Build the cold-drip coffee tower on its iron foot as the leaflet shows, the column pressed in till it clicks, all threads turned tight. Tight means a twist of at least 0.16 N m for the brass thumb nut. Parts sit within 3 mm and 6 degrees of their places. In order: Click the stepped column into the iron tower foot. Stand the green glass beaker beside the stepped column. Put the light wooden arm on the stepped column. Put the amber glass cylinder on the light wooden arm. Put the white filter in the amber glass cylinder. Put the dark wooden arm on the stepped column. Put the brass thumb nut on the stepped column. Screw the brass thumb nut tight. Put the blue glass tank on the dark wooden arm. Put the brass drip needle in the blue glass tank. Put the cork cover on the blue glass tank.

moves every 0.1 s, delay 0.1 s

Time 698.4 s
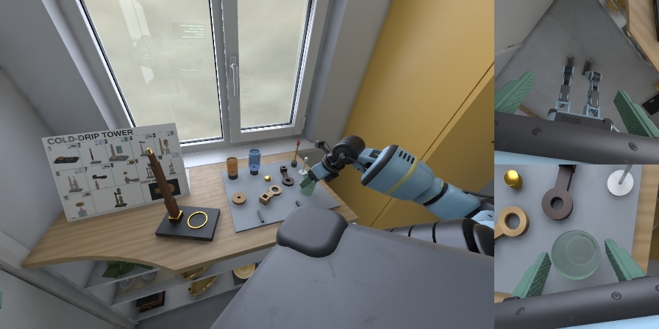C536 R561616377477591534583500556069e623575299 L436544250500600499567501574110e390525200 E452536

R499505502501500500494
hold
R500500500500500500494
hold
R500501500500500500494
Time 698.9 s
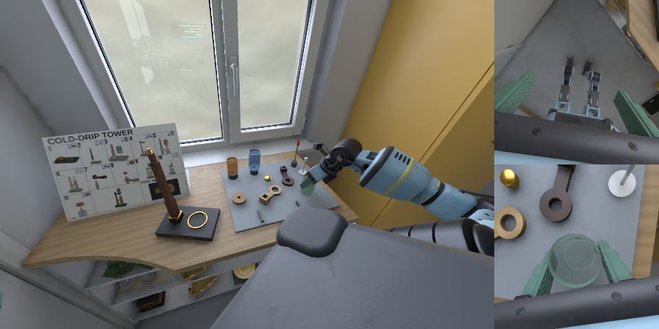C536 R561617377477591535583500556056e623575299 L436544250500600499567501574110e389525200 E452536

hold
hold
R500499500
R499490499500499500494
R496478498500496500500
R486467494500491500500
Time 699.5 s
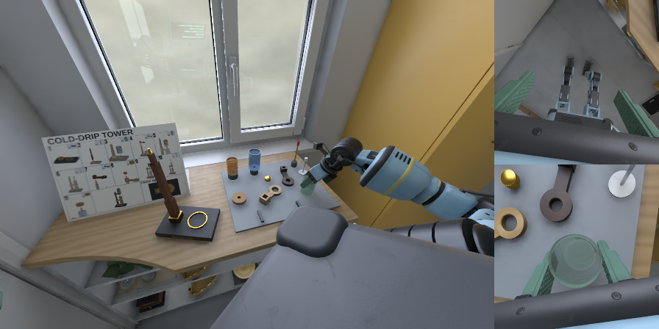C536 R560613376476591534582500558056e623573300 L436544250500600499567501575110e389525200 E452536

R473462490500486500500e496489517
R458474485500484500500e492490523
R448491482500484500500e489488527
R443499480500484500500e488485529
R443499480500484500500e485475533
